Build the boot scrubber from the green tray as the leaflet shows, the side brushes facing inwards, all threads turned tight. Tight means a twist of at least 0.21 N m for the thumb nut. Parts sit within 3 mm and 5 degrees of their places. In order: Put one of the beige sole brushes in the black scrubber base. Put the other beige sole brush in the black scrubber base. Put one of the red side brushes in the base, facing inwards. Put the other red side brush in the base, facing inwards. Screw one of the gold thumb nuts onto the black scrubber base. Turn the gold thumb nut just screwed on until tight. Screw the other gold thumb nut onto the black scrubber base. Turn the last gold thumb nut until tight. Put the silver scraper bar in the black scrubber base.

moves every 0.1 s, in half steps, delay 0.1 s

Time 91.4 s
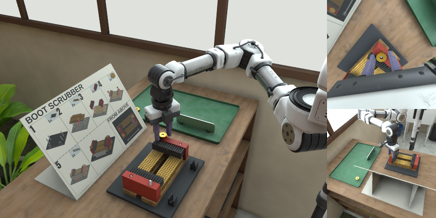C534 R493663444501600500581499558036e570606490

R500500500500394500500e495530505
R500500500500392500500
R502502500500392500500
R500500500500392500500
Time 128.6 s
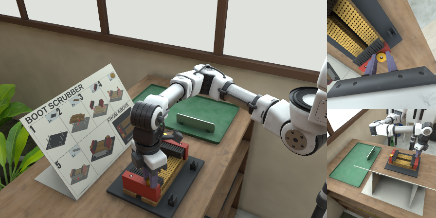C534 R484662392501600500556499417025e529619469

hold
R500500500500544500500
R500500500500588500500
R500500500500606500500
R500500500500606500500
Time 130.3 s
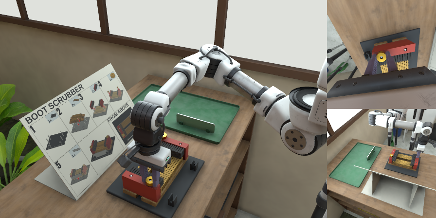C534 R484662392500600500417500556025e533601468

R498500500500606500500
R500500500500606500500e498502500
R498500500500608500500e497512504
R500500500498608500500e500500500
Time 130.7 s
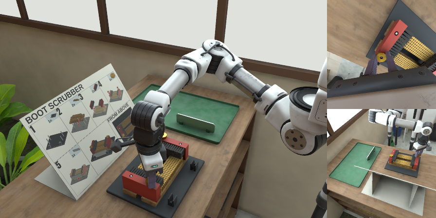C534 R484663392500600500480500598025e534597467

R500500500498608500500e500506502
R498500500498608500500
R498500500498608500500e502494498
R498500500498608500500e498506502
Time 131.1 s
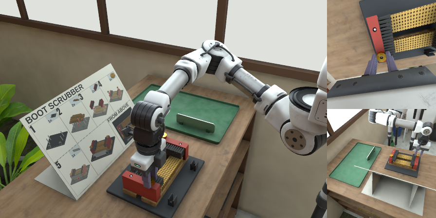C534 R484663392500600500556500583025e534597467

R500500500498608500500
R500500500498606500500e505484497
R500500500500606500500
R498500500500600500511
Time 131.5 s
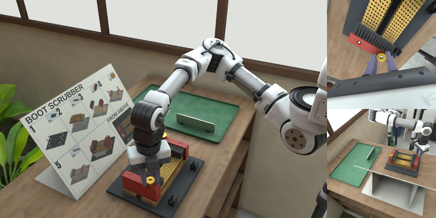C534 R484663392501600500598499520025e534596467

R500500500500564500500
R500500500500526500500
hold
hold
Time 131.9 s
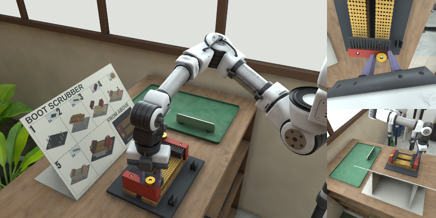C534 R484663392501600500598499481036e535591465

hold
R500500500500492500500
R500500500500456500500
R500500500500416500500
R500500500500396500500e492540513
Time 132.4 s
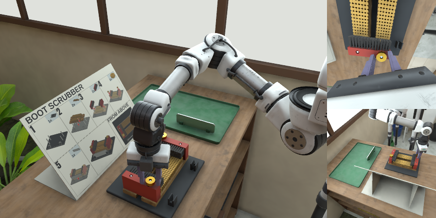C534 R484663392501600500600499493036e535592466

R500500500500392500500
R498500500500392500500
R500500500500394500500
R500500500500394502500
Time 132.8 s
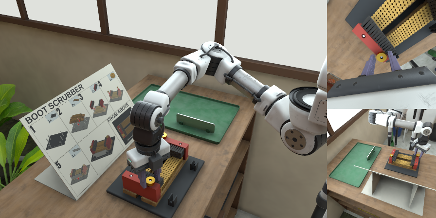C534 R484663392501600500576499565036e533600468

R500500500500392502500
R500500500500392500500
R500502500500392500500
R500502500502394500500
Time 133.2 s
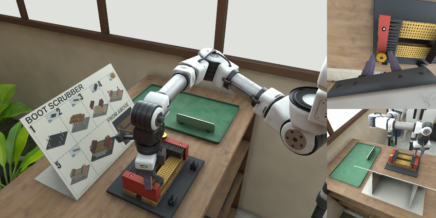C534 R484662392501600499508501600036e532605469

R500500500500394500500e493530503
R500498500500392500500
R500500500500392500500
R500502500500392502500
